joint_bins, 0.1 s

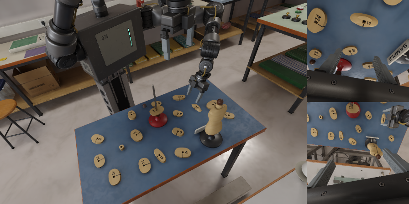R joints 150 -13 -144 73 -29 74 -171, 528 1 534, 0 0 -100, 0 100 0, 110. L joints 91 40 -114 106 -52 7 51, 473 203 117, -9 -34 -94, 97 -25 0, 72. Torso joints 762. Base. Camera 861 -409 809, -56 44 -71, 70 71 -11

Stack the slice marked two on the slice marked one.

128 128 128 127 128 130 128 255 133 126 121 119 124 127 125 166 126 128 128 128
